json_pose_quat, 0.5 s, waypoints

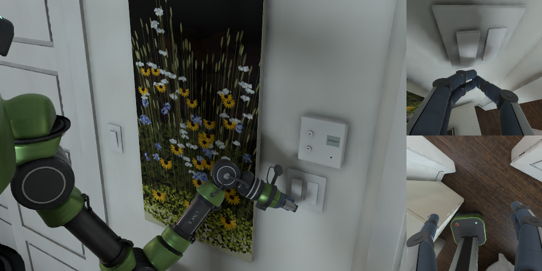R 592 -230 944, 8 7 -99, -5 -100 -8, 126, tips 0 -75 146, 12 74 147, -12 74 147. L 703 350 1320, 74 35 -57, 43 -90 0, 0, tips 0 5 144, 12 -4 146, -12 -4 146. Camera 273 -558 1941, 18 91 -38, 98 -20 -1
{"right": {"position": [0.592, -0.230, 0.944], "rotation": [0.037, -0.998, 0.027, -0.040], "gripper": 0.126, "thumb": [0.000, -0.075, 0.146], "index": [0.012, 0.074, 0.147], "middle": [-0.012, 0.074, 0.147]}, "left": {"position": [0.703, 0.350, 1.320], "rotation": [0.103, -0.866, -0.195, -0.450], "gripper": 0.000, "thumb": [0.000, 0.005, 0.144], "index": [0.012, -0.004, 0.146], "middle": [-0.012, -0.004, 0.146]}}

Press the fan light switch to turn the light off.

{"right": {"position": [0.591, -0.230, 0.944], "rotation": [0.038, -0.998, 0.028, -0.040]}, "left": {"position": [0.694, 0.340, 1.322], "rotation": [0.097, -0.867, -0.192, -0.450], "gripper": 0.001, "thumb": [0.000, 0.003, 0.144], "index": [0.012, -0.005, 0.146]}}
